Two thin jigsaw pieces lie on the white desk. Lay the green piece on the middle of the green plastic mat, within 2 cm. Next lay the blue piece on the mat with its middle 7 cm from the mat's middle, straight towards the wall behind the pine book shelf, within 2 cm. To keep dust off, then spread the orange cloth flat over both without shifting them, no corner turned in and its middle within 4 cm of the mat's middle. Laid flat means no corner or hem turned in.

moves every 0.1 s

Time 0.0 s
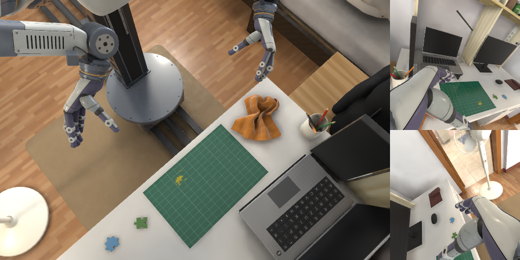C572 R439669300537550422408533477096t515488623i521606624m504606625r487607622l472604602e383597320 L538694365438554443434503575096t515512623i521394624m504394625r487393622l472396602e530711480

hold
B504500500
B515500500
B531500500
B546501500
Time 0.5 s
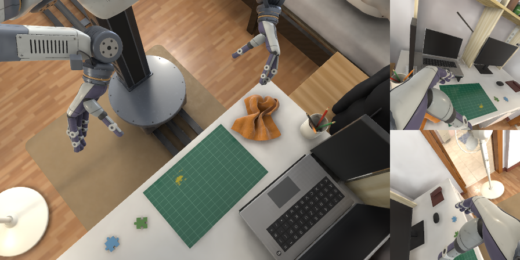C572 R443669295537549421408533477096t515488623i521606624m504606625r487607622l472604602e386597316 L542694360438554443434503575096t515512623i521394624m504394625r487393622l472396602e534711476

B555501499
B560500499
B561500500
B557501500
B548501500
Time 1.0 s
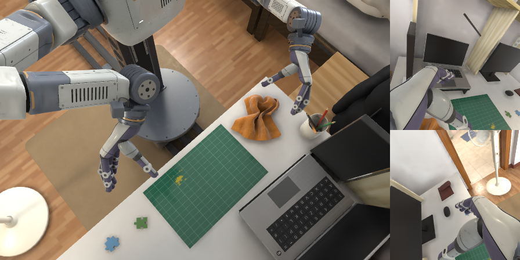C572 R465670271537550422408533477096t515488623i521606624m504606625r487607622l472604602e407597294 L564695336438554443434503575096t515512623i521394624m504394625r487393622l472396602e555711454

B536500500
B520500500
hold
hold
hold
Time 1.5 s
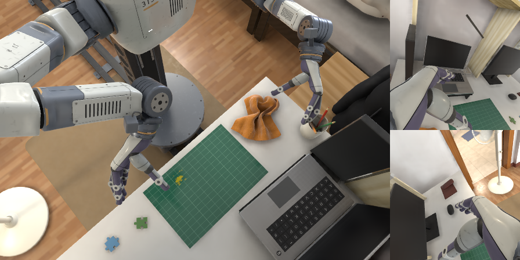C572 R469669267537550422408533477096t515488623i521606624m504606625r487607622l472604602e414597287 L568694332438554443434503575096t515512623i521394624m504394625r487393622l472396602e562711447

hold
hold
hold
hold
hold
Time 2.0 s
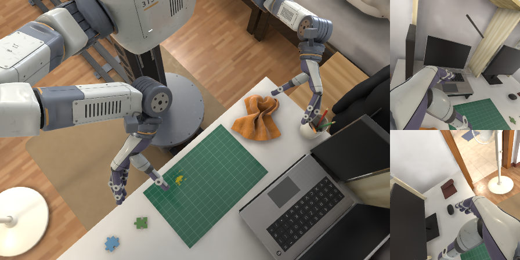C572 R470669266537550422408533477096t515488623i521606624m504606625r487607622l472604602e413597287 L569695331438554443434503575096t515512623i521394624m504394625r487393622l472396602e561711447

hold
hold
hold
hold
R499503501502501499500
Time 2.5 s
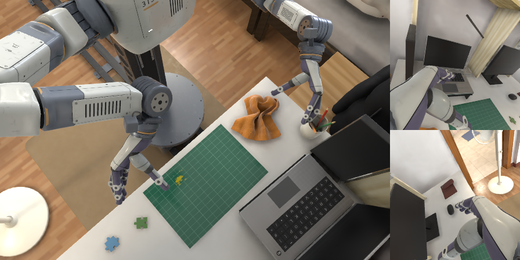C572 R470669266537550422408533477096t515488623i521606624m504606625r487607622l472604602e414597287 L569694331438554443434503575096t515512623i521394624m504394625r487393622l472396602e562711447

R497508501505502496500
R495516501509504493500e488507499
R494523501512507490500e485509498
R494529504516509487500e481513497
R494534508520511484500e474519497
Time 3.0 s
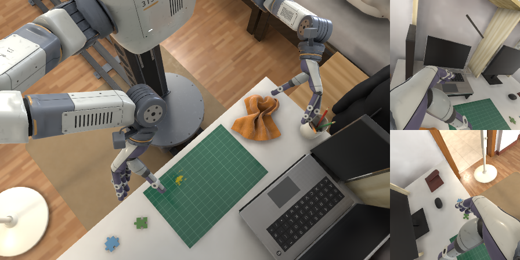C572 R468680268537559428413549494096t515488623i521606624m504606625r487607622l472604602e408601286 L569694331438554443434503575096t515512623i521394624m504394625r487393622l472396602e561711447

R495538512523513480500e469522498
R498540515526517476500e466526499
R503540518528520472500e463531501
R509538521530523469500e461535503
R515533522531525466500e459539506
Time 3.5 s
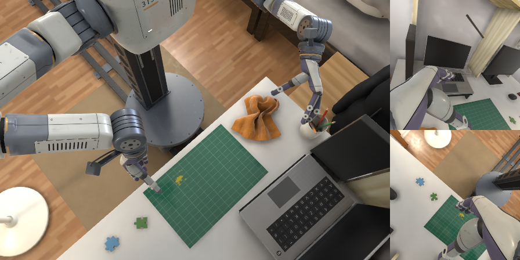C572 R468697275544569443441570540096t515488623i521606624m504606625r487607622l472604602e392613285 L569695331438554443434503575096t515512623i521394624m504394625r487393622l472396602e562711447

R521527521533529464500e459544508
R525519517533532462500e459548512
R527512510533535460500e460551517
R527504501533538460500e464552520
R525499491533540460500e467554524
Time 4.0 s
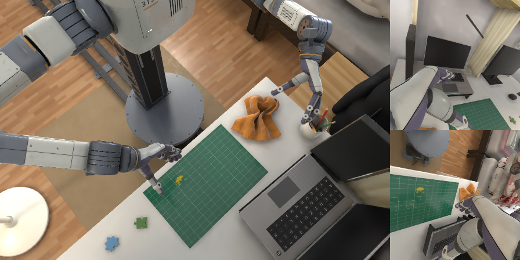C572 R482705282560564452528539587096t515488623i521606624m504606625r487607622l472604602e374635291 L569694331438554443434503575096t515512623i521394624m504394625r487393622l472396602e562711447

R519496481532542460500
R510497472531543462500
R500500465530544464500
R491505461530545466500
R482512460528544469500
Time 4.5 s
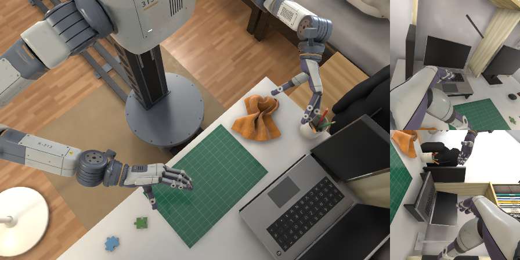C572 R483705267555557440583465543096t515488623i521606624m504606625r487607622l472604602e362661305 L569694331438554443434503575096t515512623i521394624m504394625r487393622l472396602e562711447

R475519462527543472500
R470526467525540476500
R467532474523538479500e499537531
R466536481521535483500
R468535488518531486500
